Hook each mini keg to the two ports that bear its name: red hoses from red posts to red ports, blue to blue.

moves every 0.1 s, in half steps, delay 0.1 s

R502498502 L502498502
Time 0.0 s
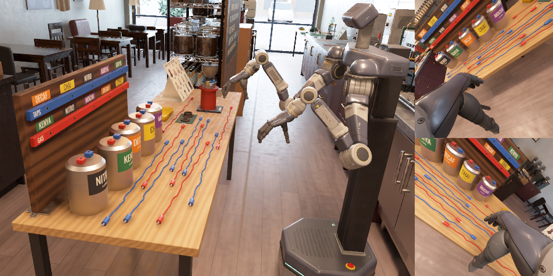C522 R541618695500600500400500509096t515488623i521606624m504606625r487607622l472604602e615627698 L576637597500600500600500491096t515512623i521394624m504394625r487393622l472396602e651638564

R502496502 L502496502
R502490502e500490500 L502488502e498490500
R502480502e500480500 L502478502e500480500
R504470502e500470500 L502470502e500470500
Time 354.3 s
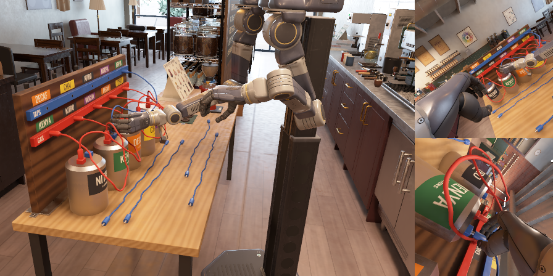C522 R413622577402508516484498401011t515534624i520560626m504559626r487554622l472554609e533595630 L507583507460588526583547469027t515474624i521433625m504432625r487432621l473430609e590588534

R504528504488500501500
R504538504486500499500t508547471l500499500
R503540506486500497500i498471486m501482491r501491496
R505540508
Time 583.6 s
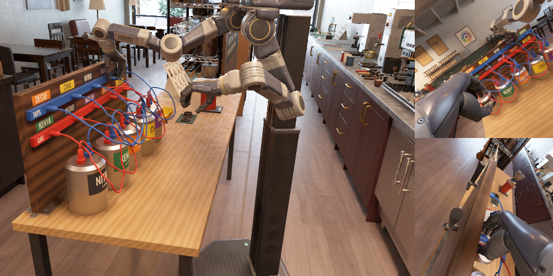C522 R393590656493599488534513593028t515525624i521568625m504568625r488568622l473569609e465551628 L492583528460588525583546469027t515474624i521433625m504432625r488432622l472430610e578587554

R520452502500494502500m500499500
R536442499502488502500
R546442494503482506500e533526463
R550454493501480512500e542530454
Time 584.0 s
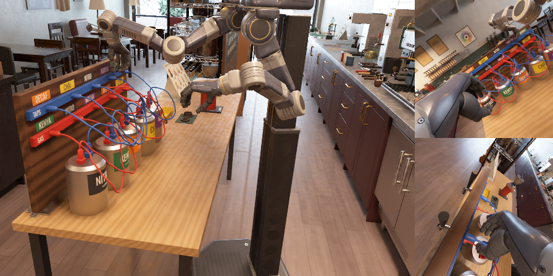C522 R399580656491599489527513595027t515526624i521567626m504567625r488568622l473570609e468552624 L492583528460588525583546469027t515474624i521433625m504432625r488432622l472430610e578586554

R550466493498480518500e550528451
R546474496490482527500e554528455
R542480498487484533500e553534467
R542482500487480535500
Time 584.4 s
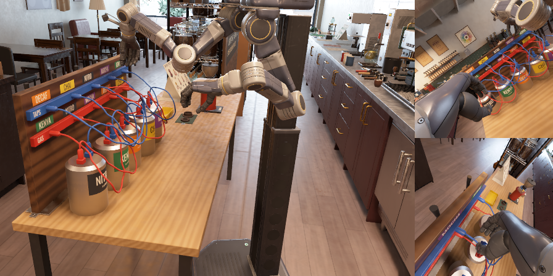C522 R408573654476595482509521597026t515526624i521567626m504567625r488568622l473570609e478559613 L492583528460588525583546469027t515474624i521433625m504432625r488432622l472430610e578586554

R544484502489476537500
R545488504493468537500
R545492506497460534500
R543498508503456530500
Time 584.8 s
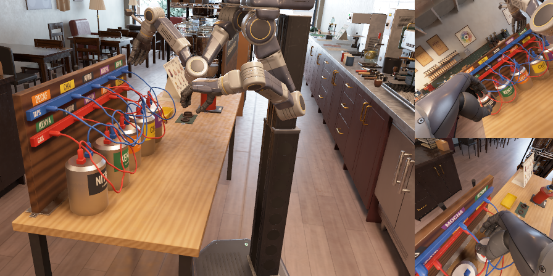C522 R417570653457584468481526595026t515526624i521567626m504567625r488568622l473570609e491570611 L492583528460588525583546469027t515474624i521433625m504432625r488432622l472430610e578586554

R541504510506454526500
R539506512510452523500
R539506512514450521500
R539508510518450516500e542546562
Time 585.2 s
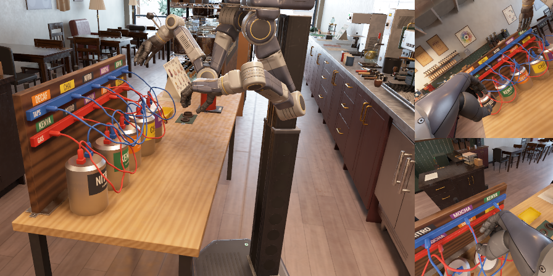C522 R425570655455578457444513582026t515526624i521567626m504567625r488568622l473570609e503582619 L492583528460588525583546469027t515474624i521433625m504432625r488432622l472430610e578587554

R541508510519450514500
R541508510521450512500
R541508508521452510500
R545508508523452510500
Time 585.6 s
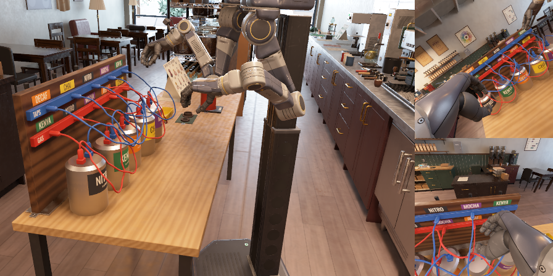C522 R434572657464581454417495555026t515526624i521567626m504567625r488568622l473570609e512591632 L492583528460588525583546469027t515474624i521433625m504432625r488432622l472430610e578587554

R545508508523450510500
R549510508523450510500
R553512505523450512500
R557512507523452514500
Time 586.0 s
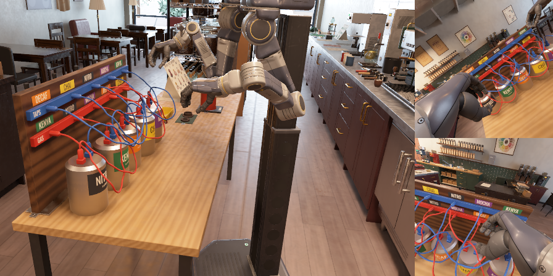C522 R445575659475587458404481518026t515526624i521567626m504567625r488568622l473570609e517594640 L492583528460588525583546469027t515474624i521433625m504432625r488432622l472430610e578587554

R561514506524452518500
R565516506522454522500
R567518506520456524500
R571518508518458524500e651474571
